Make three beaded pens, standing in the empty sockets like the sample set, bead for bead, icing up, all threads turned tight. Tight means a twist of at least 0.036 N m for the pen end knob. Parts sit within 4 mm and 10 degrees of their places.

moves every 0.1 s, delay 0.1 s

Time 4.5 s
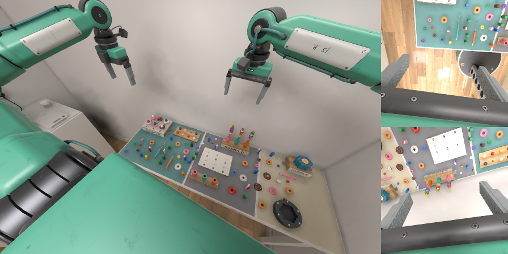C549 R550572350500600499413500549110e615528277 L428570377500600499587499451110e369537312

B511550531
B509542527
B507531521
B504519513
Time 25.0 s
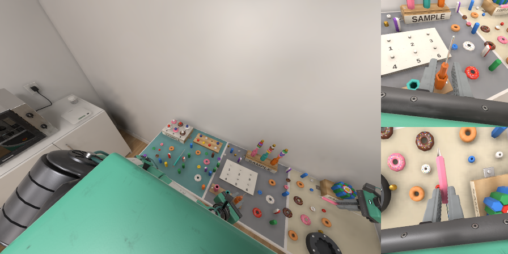C549 R676675281469593520554500584012e656576199 L558667286576546546552500414025e439643312

R438486512487519486500 L437495520489493517500e462483515
R439489511485521486500 L438499525487492519500e463479517
R440491510483523486500 L439503528485491520500e464475519
R439490509481524486500 L439505530483490521500e465470521
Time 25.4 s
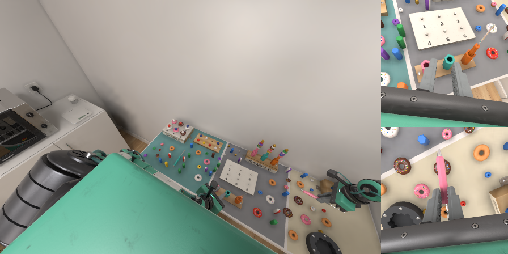C549 R649668287495600505576500565012e658568205 L532664294556571542560500420025e420633320

R436491508479526487500 L439507533481490522500e465466522
R435491508477527488500 L440507535480490523500e466462522
R433492507475527491500 L442509537478489522500e467459520
R432491507474527493500 L444511538477489522500
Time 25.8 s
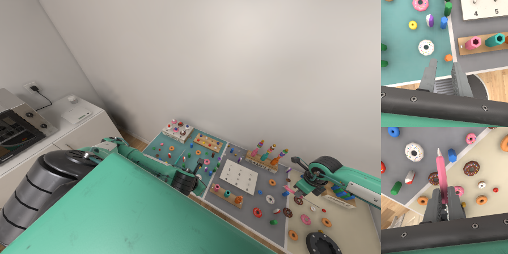C549 R623665290510596474594500534012e652571234 L507667307525593525570500429025e405618328

R431492507474526496500 L448513539477489520500
R430492507474526498500 L452513541478490519500
R429493508475525500500 L458517542478491517500
R428493509476524502500 L465520544479491515500
